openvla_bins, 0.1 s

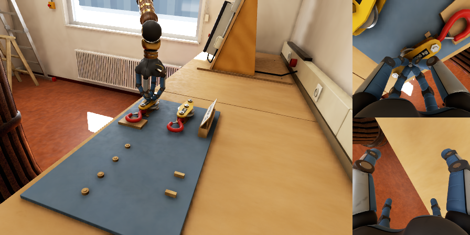R -435 114 57, -7 89 46, 2 46 -89, 195, tips 0 -110 179, 109 0 179, 0 109 179, -109 0 179. L -121 -97 989, -8 87 48, -22 45 -86, 14, tips 0 16 179, 18 -4 179, -3 -17 179, -15 0 178. Base. Camera 1416, 8 -88 -47

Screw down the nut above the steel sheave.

128 128 128 128 128 128 255 128 128 128 128 128 128 128 128 128 128 128 128 128 128 128 125 160 146 0 128 128 128 128 128 128 128 128 128 128 128 128 128 128 128
